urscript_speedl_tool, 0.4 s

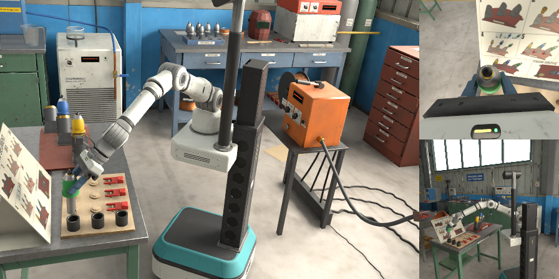R -394 817 1192, -61 71 -37, -51 1 86, 48. Base. Camera 999, 4 45 89, 100 -8 0

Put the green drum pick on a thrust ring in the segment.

speedl(in_tool([0.055, 0.209, -0.089, 0.05, 0.14, 0.20]), a=5)
rq_move(178)
set_base([0.000, 0.000, 0.000])
